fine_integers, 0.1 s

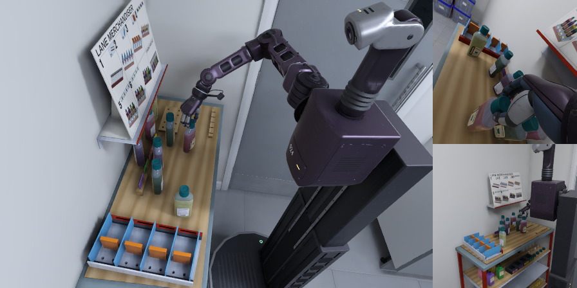R 380 -376 191, 0 0 -100, 73 69 0, 27, tips 13 18 104, 20 58 105, 5 58 105, -8 36 47, -18 36 43. Base. Camera 447 432 954, -15 -66 -73, -99 10 12
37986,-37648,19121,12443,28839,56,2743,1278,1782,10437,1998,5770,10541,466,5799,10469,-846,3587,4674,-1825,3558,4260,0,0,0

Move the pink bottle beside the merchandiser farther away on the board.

37337,-40693,19157,11362,29286,77,1243,1378,3361,10042,1874,4936,10343,494,5052,10227,-855,3603,4643,-1774,3516,4263,-7,13,3
